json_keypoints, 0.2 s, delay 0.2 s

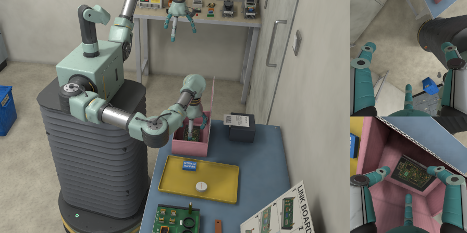R 478 -16 68, 0 0 -100, -15 99 0, 88, tips 0 -52 146, 45 26 147, -45 26 147. L 307 333 351, 0 0 -100, 0 -100 0, 142, tips 0 82 147, 71 -41 147, -71 -41 147. Base. Camera 708 -1159 1055, -20 76 -62, 96 28 3
{"right": {"points": [477.4, -16.8, 187.9, 486.0, -70.0, 67.7, 469.6, 37.2, 68.0], "thumb": [0.0, -52.1, 146.2], "index": [45.1, 26.4, 146.6], "middle": [-45.4, 26.2, 146.7]}, "left": {"points": [307.6, 333.3, 471.4, 307.4, 252.0, 351.6, 307.3, 414.1, 351.2], "thumb": [0.0, 82.0, 146.6], "index": [71.1, -41.1, 146.5], "middle": [-71.1, -41.0, 146.5]}, "base": [0.0, 0.0, 0.000]}

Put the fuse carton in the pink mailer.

{"right": {"points": [470.5, -63.0, 249.8, 478.9, -116.1, 129.6, 462.4, -8.9, 130.0], "thumb": [0.0, -52.3, 146.2], "index": [45.4, 26.4, 146.6], "middle": [-45.1, 26.1, 146.7]}, "left": {"points": [307.3, 333.3, 471.4, 307.3, 252.1, 351.5, 307.2, 414.2, 351.3]}, "base": [0.0, -0.1, 0.000]}
